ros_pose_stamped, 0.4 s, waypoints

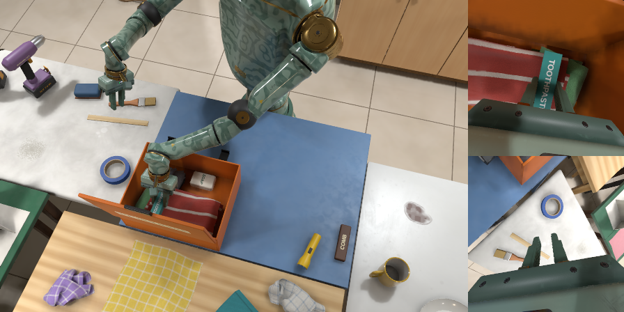R 559 -175 210, 33 11 -94, 93 11 34, 22. L 642 149 59, 32 20 -93, 53 -85 0, 31. Base. Camera 774 737 1368, -29 -37 -88, -76 65 -2
right_pose: {position: {x: 0.5587, y: -0.1750, z: 0.2096}, orientation: {x: 0.649, y: 0.740, z: 0.152, w: 0.089}}
right_gripper: {position: 0.0222}
left_pose: {position: {x: 0.6417, y: 0.1493, z: 0.0590}, orientation: {x: -0.943, y: -0.272, z: -0.184, w: 0.052}}
left_gripper: {position: 0.0313}
base: {forward: 0.0000, left: 0.0000, turn_left: 0.000}

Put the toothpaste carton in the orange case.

left_pose: {position: {x: 0.6416, y: 0.1496, z: 0.0489}, orientation: {x: -0.943, y: -0.272, z: -0.184, w: 0.051}}
left_gripper: {position: 0.0292}
